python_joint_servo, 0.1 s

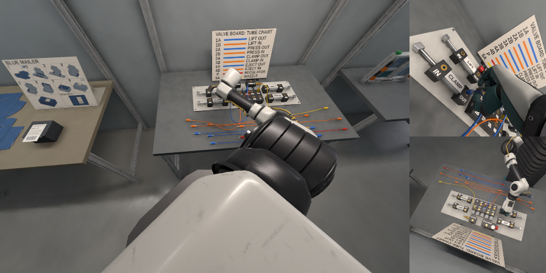R joints -1 50 87 18 -61 32, 411 -606 89, -12 -22 -97, 87 -50 0, 10, tips 17 29 107, 18 65 108, 6 44 75, -10 40 66, -21 39 59. Torso joints 429. Base. Head -45 60. Camera 39 -53 695, 35 -35 -87, -71 -71 0
arm.servo_j([-0.017, 0.865, 1.524, 0.310, -1.072, 0.561])
arm.gripper.move(0.010)
arm.move_thumb(0.017, 0.029, 0.107)
arm.move_index(0.018, 0.065, 0.108)
arm.move_middle(0.006, 0.044, 0.075)
arm.move_ring(-0.010, 0.040, 0.066)
arm.move_little(-0.021, 0.039, 0.059)
torso.move(0.429)
base.move(0.000, 0.000, 0.000)
head.move(-0.784, 1.047)

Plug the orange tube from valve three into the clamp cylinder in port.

arm.servo_j([-0.043, 0.918, 1.640, 0.369, -1.139, 0.677])
arm.move_thumb(0.017, 0.029, 0.106)
